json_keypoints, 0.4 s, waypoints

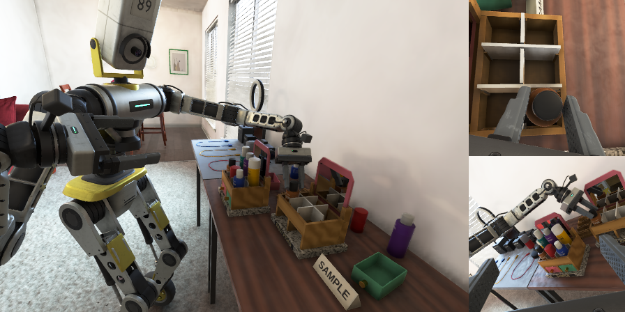R 308 -278 351, 47 88 -10, 79 -47 -39, 110. L 621 53 155, 17 -55 -82, -95 -31 0, 37. Base. Camera 596 -639 473, -24 91 -33, 96 27 5
{"right": {"points": [252.3, -383.1, 363.0, 256.6, -247.3, 376.2, 359.7, -307.9, 325.3]}, "left": {"points": [599.9, 118.1, 253.8, 593.8, 43.9, 155.5, 647.8, 61.3, 155.4]}, "base": [0.0, 0.0, 0.000]}

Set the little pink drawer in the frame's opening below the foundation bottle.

{"right": {"points": [252.2, -383.1, 363.1, 256.5, -247.4, 376.3, 359.7, -307.9, 325.4]}, "left": {"points": [597.8, 123.9, 275.2, 591.5, 49.8, 176.9, 645.5, 67.1, 176.7]}, "base": [0.1, 0.0, 0.000]}
